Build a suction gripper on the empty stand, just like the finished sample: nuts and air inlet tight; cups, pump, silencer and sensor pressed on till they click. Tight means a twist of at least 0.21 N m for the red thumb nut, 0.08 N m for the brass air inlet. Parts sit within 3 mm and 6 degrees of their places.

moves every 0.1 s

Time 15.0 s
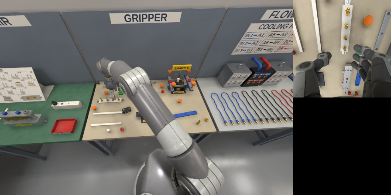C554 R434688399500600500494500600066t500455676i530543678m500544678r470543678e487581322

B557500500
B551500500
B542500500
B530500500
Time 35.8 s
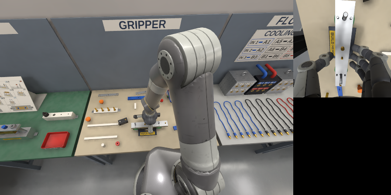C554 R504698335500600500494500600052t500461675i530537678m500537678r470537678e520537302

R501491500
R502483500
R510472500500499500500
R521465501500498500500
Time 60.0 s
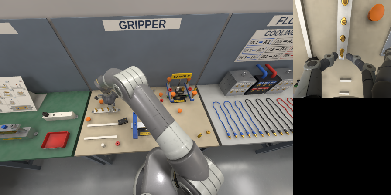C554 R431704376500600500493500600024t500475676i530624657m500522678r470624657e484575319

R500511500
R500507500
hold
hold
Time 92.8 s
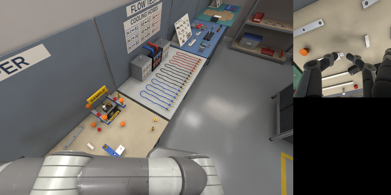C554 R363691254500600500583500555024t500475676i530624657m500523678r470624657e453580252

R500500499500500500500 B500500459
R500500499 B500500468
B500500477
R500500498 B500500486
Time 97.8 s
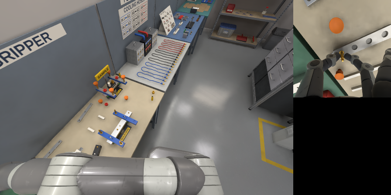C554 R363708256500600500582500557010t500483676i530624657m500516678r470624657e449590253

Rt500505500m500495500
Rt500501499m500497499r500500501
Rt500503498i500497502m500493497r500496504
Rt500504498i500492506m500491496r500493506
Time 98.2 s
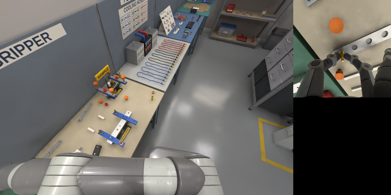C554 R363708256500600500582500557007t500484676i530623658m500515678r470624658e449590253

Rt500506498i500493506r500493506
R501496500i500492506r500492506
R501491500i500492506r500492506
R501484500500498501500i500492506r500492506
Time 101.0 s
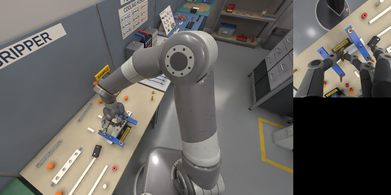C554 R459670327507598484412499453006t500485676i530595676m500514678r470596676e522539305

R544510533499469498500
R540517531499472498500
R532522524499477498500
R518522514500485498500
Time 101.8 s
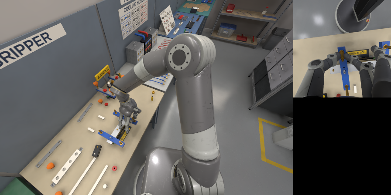C554 R476683339516598488440500420006t500485676i530595676m500514678r470596676e527545316

hold
hold
hold
R501503500
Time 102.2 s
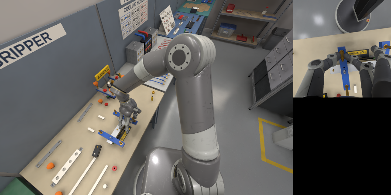C554 R476683339516598488440500420006t500485676i530595676m500514678r470596676e527545315

R501506500499501501500
R499505501
R498502502500500502500
R500501500503500506500
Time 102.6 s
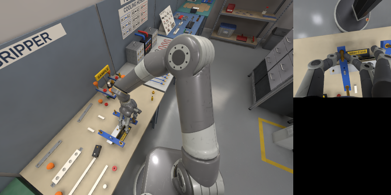C554 R475685340513598488440498420006t500485676i530595676m500514678r470596676e527546317

R504501497506500511500
R507500496506500513500
R507500497505500511500
R504500499503500506500
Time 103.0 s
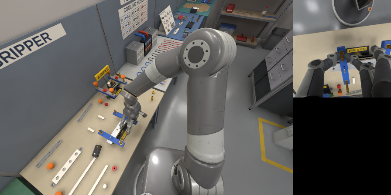C554 R477685339498600496440495420006t500485676i530595676m500514678r470596676e534541312

hold
hold
hold
Rt500504498m500494498r500499500
Rt500501499m500498499
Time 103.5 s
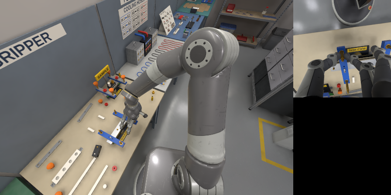C554 R477685339497600496440495420006t500484676i530595676m500514678r470595676e536541311

Rt500499500m500501500r500501500
Rt500498500m500502500r500501500
Rt500497500m500503500
Rt500495500m500504500
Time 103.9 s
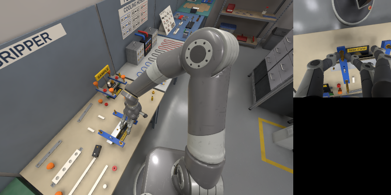C554 R477685339497600496440495420011t500482676i530595676m500516678r470596676e536541311

Rt500493500i500514493m500506500r500514492
Ri500520489r500517490
Ri500520488r500516490
Ri500516489r500516489
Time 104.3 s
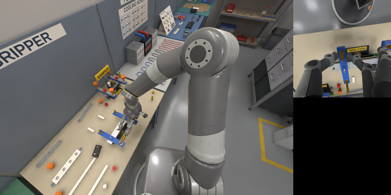C554 R477685339497600496440495420022t500477676i530610669m500522678r470609669e536541311

R500499500i500511491r500513490
R500492500i500507494
R499484499500500501500i500503497r500503497
R492473497i500503497r500504496
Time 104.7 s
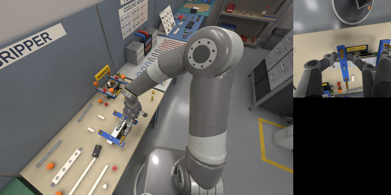C554 R477682339496600496440495420023t500476676i530620661m500522678r470621660e537539309

R481467495500499502500
R465475491500498503500
R452488488499498503500i500503497
R445496487499498504500i500503497r500505496
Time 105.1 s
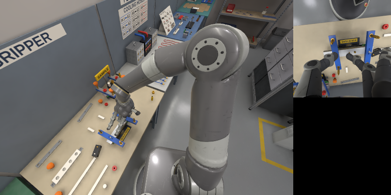C554 R466672336493600496442493419024t500476676i530619662m500522678r470621660e534537306

R444499487500498505500i500503497
R444499486500498505500i500507494r500503497
R444500485500498505500
R444502486500498505500i500508493
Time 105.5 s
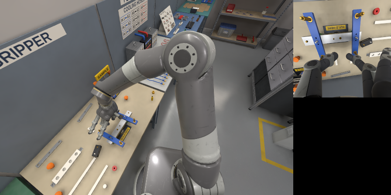C554 R438671329487599495445489417024t500476676i530622660m500522678r470625657e522542310

R445502487500498506500i500503497
R445502486500498506500
R445503486500498506500
R444505486500498506500
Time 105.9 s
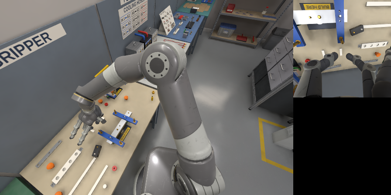C554 R414672323480598494449484416024t500476676i530624657m500522678r470625657e509550313

R444506487500498506500
R445507487500498506500
R445508487500498506500
R446510487500498506500
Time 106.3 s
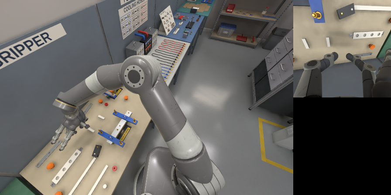C554 R389675317473596493452480414024t500476676i530625657m500522678r470625657e493560314

R446513487500498506500
R447516487500498506500
R448519487500498506500
R449523488500498506500
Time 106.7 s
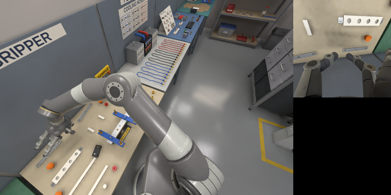C554 R366682311467594491457476413024t500476676i530625657m500522678r470625657e478575312

R452528489500498505500
R459533491500499504500
R467535493501499504500
R477529495501499504500
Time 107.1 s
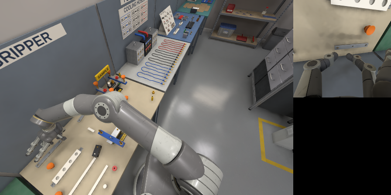C554 R347696306463592489460474412024t500476676i530625657m500522678r470625657e465595306

R487521497
R494510500
R499503501
hold
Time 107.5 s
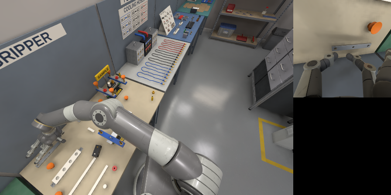C554 R343701305461592489461473412024t500476676i530625657m500522678r470625657e462601305

hold
R497507499
R494514498
R493517498
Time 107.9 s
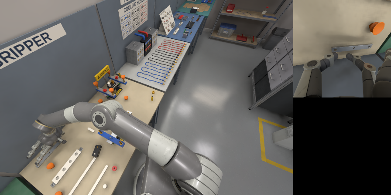C554 R342705305461592490461473412024t500476676i530625657m500522678r470625657e460604304

R493516498
R495513498
R497509499
hold
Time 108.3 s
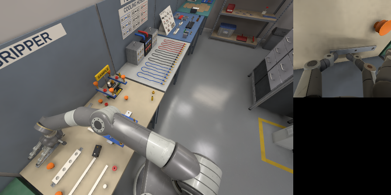C554 R340710305461591490461473412023t500476675i530625657m500522678r470625657e458610301

R500502499
hold
hold
R504501503t500498501
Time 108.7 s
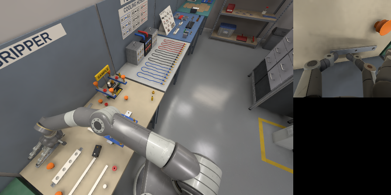C554 R340710305461591490461474412023t500476675i530625657m500522678r470625657e458610301

R509501507
R515500513
R520500517t500497501
R523500520
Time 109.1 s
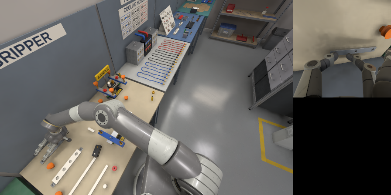C554 R345710309461591490461474412023t500476676i530625657m500522678r470625657e462606307

R523501520t500497501
R523501521
R523501520t500497501
R523501520
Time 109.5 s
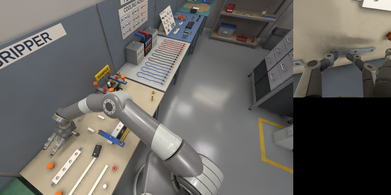C554 R355710318460591490461473412023t500476676i530625657m500522678r470625657e469600315

R523501520e519496520
R523501520t500496501e520496519
R523501520e519494516
R523501520
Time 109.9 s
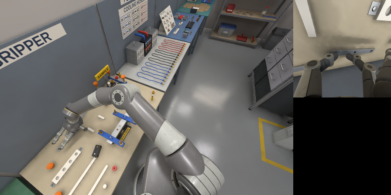C554 R366710328460591490461473412024t500475676i530625657m500522678r470625657e477597323

R523501520
R523501521
R523501521
R523501520
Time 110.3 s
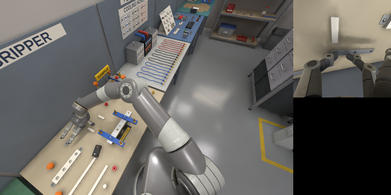C554 R376710337460591490461473412024t500475676i530625657m500522678r470625657e485595329

R522501520
R520501518
R517501515
R510500508
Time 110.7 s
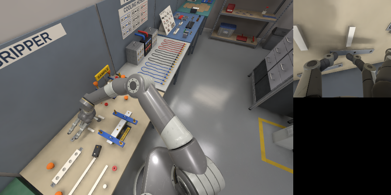C554 R384710343461591490461473412024t500475676i530625657m500522678r470625657e492593333

R504497503
R500491500t500498501
R499487500
R500490500t500502500
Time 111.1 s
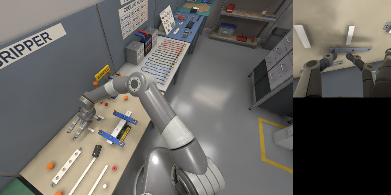C554 R385706344461591490461473412026t500473677i530625657m500522678r470625657e494591333

hold
Rt500502499
hold
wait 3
R500500499
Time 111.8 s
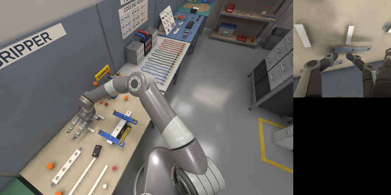C554 R385706344461591490461473412024t500475676i530625657m500522678r470625657e494591333

hold
hold
hold
R500493500
R499486502
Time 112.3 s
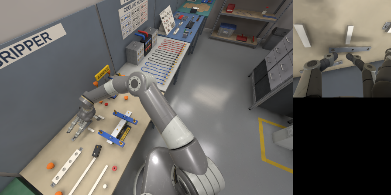C554 R385705344461591490461473412024t500475676i530625657m500522678r470625657e494590333

R495480510500502500500
R491478520500503500500
R484484532500504500500
R479493540500505500500
